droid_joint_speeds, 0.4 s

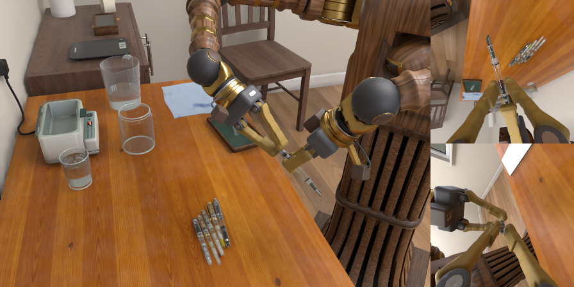R joints 109 56 59 94 -23 -50 -172, 504 -190 207, 7 82 -57, -5 -57 -82, 8. L joints 109 -3 60 66 -32 -46 -52, 507 -150 187, -6 -56 -83, 100 -10 -1, 11. Torso joints 339. Camera 1113 33 666, -70 -42 -58, -51 86 0

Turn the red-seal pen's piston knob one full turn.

[-1.21, 0.09, 1.67, 0.00, -0.98, -0.41, 0.05, 1.00, -0.01, 0.00, 0.00, 0.00, -0.01, 0.01, 0.00, 1.00, 0.007]
